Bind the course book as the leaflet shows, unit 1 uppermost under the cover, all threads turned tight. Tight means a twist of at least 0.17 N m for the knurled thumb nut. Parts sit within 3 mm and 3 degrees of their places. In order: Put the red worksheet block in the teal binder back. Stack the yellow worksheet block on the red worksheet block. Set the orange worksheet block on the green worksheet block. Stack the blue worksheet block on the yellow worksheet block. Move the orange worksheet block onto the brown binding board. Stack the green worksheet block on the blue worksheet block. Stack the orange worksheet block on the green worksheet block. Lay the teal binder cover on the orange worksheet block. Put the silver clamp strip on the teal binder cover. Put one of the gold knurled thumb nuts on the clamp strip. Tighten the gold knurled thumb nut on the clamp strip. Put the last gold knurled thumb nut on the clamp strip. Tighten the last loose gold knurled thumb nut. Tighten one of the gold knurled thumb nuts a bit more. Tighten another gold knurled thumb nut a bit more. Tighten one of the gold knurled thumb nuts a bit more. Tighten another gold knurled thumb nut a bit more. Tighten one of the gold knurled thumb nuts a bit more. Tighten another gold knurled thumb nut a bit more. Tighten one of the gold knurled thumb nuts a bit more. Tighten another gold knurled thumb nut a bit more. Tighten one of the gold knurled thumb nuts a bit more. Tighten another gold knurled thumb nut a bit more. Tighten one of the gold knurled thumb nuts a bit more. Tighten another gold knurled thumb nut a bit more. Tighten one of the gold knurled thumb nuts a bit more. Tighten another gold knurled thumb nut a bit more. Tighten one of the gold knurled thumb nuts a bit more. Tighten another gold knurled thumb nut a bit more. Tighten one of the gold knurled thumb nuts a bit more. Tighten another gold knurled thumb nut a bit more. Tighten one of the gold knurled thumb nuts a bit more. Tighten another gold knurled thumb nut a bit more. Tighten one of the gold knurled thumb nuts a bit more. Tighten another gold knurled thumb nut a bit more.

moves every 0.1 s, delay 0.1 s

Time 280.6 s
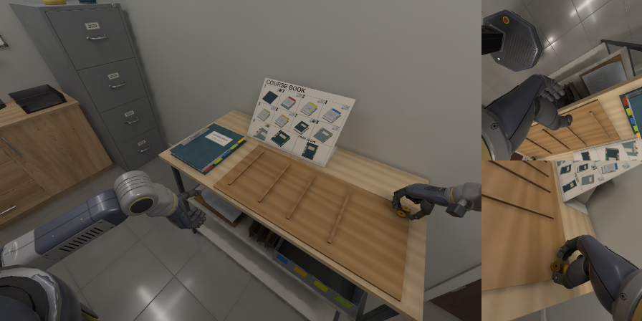C542 R638641342500600500462500592034t515522625i524571625m506571625r490540566l479539560e620593248 L466624340549543575517410540047t515484624i521422625m504422625r487422622l472420609e386593273

R499508499
R500504499
R500501499
hold
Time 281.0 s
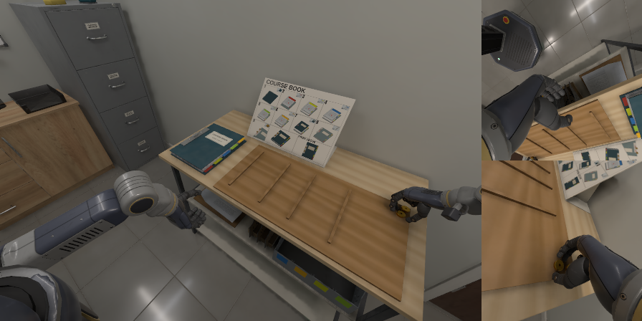C542 R638644342500600500462500592034t515522625i524571625m506571625r490540566l479539560e619594249 L466624340549543575517410540047t515484624i521422625m504422625r487422622l472420609e386593273

hold
Rt500503500m500499500
Rt500511500i500491500m500491500
Rt500513500i500489500m500488500
Rt500506500i500489500m500489500
Ri500499500m500498499
